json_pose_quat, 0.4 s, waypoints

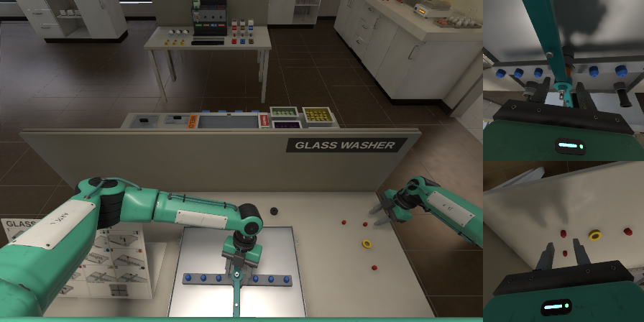R 552 -531 65, 0 34 -94, -100 -1 0, 39. L 329 12 111, -48 16 -86, -31 -95 0, 53. Base. Head 0 48. Camera 134 -3 868, 67 0 -75, 0 -100 0
{"right": {"position": [0.552, -0.531, 0.065], "rotation": [0.121, -0.699, 0.695, 0.122], "gripper": 0.039}, "left": {"position": [0.329, 0.012, 0.111], "rotation": [0.042, -0.953, 0.152, 0.258], "gripper": 0.053}, "base": [0.000, 0.000, 0.000], "head": [0.001, 0.838]}

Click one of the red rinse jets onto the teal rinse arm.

{"right": {"position": [0.550, -0.517, 0.022]}}
